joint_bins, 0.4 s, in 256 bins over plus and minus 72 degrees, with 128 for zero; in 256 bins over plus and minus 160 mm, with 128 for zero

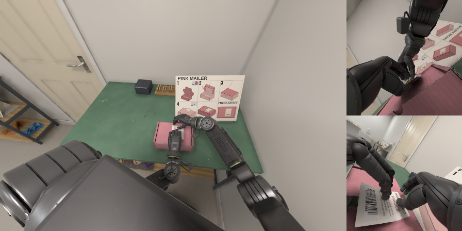R joints 39 -1 -55 67 78 -46 -44, 470 200 89, -9 46 -88, 23 87 43, 19, tips 13 25 104, 18 56 105, 3 56 105, -11 57 102, -23 59 92. L joints -22 12 -32 116 -90 -56 89, 411 161 94, 73 30 -61, -56 -25 -79, 19, tips 14 -23 104, 18 -53 105, 4 -54 104, -10 -54 102, -23 -55 91. Torso joints 832. Base. Head 28 50. Camera 119 36 647, 56 30 -77, 47 -88 0

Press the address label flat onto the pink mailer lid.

128 128 128 128 128 128 128 116 128 126 128 128 128 128 128 128 128 128 128 128 128 128 128 133 128 129 143 172 114 92 68 128 127 128 128 128 128 128 128 128 128 128 128 128 128 128 128 128 128 128 128 128
